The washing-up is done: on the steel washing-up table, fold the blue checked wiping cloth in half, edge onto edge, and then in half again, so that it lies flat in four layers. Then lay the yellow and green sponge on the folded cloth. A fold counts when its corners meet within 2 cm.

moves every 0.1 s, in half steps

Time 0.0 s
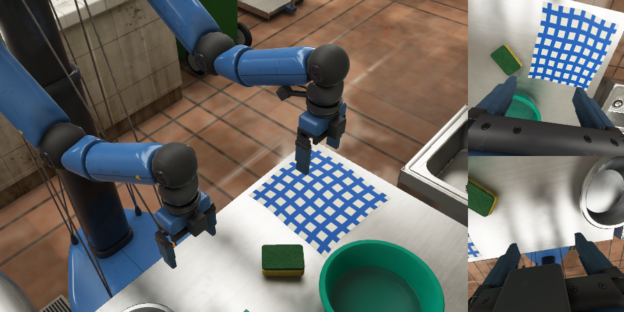C545 R470698381500600500430500428094e405664421 L537682425500600500570500572094e483648478

hold
R504502512498494497500 L500506510495508494500
R513508531492482493500 L502514526489518481500
R522512553489470496500 L503524548490532480500
R530516575490458500500 L503534568499546486500
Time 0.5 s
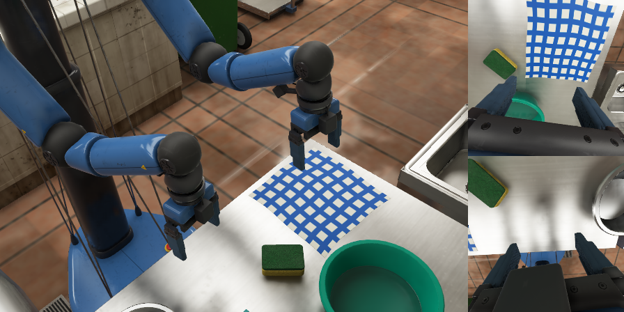C545 R473700387503600496440498420094e404667426 L537685430510599494579496561094e478658484

R540522592488448501500 L506542582507556490500
R546526603486442498500 L508550588512562493500
R548528606485440496500 L508552591511566492500
R548528606485440496497 L506552592505568486497
R547526607484438495500 L505552591501568484500
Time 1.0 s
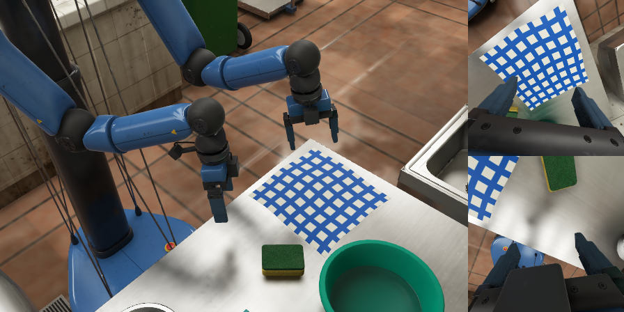C545 R485707415510598485491486401094e404671441 L539698455516598493599484505091e470672501

R545526608484438495500 L503550592501568484500
R548526609484438495500 L503550592500568483500
R549526608486438495500 L504550589500568483500
R545524598486444495500 L503546582501562484500
R538520586489452495500 L504540569501554487500
